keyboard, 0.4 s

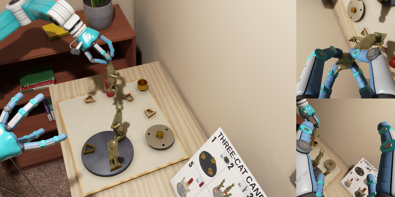R -235 541 432, 61 7 79, 76 25 -60, 126, tips 0 -73 123, 72 0 123, 0 72 123, -72 0 123. L -128 698 830, 68 70 -20, -66 48 -57, 19, tips 0 17 122, 16 0 122, 0 -16 122, -15 0 122. Base. Camera 1024, 2 74 67, 100 -2 0

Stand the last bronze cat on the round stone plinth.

L> a37 r3 s79 q10 x15
